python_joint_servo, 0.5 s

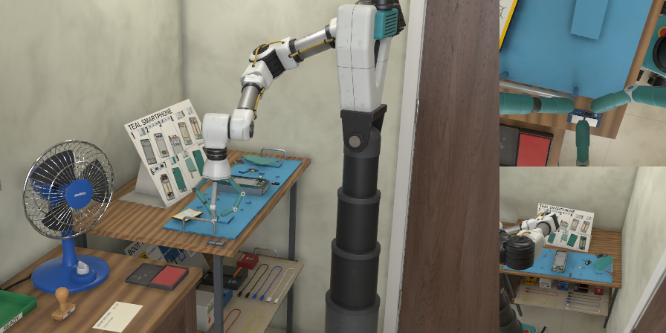R joints 69 0 -115 98 64 -71 -64, 369 170 42, 0 0 -100, -99 16 0, 20, tips 0 -17 167, 14 8 167, -14 8 168. Torso joints 547. Base. Camera -507 1681 809, 43 -84 -32, -89 -46 1
arm.servo_j([1.199, -0.001, -1.999, 1.712, 1.116, -1.238, -1.110])
arm.gripper.move(0.020)
arm.move_thumb(0.000, -0.017, 0.167)
arm.move_index(0.014, 0.008, 0.167)
arm.move_middle(-0.014, 0.008, 0.168)
torso.move(0.547)
base.move(0.000, 0.000, 0.000)

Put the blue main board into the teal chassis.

arm.servo_j([1.146, -0.149, -2.056, 1.510, 1.138, -1.165, -1.428])
arm.move_thumb(0.000, -0.016, 0.167)
arm.move_middle(-0.014, 0.009, 0.168)
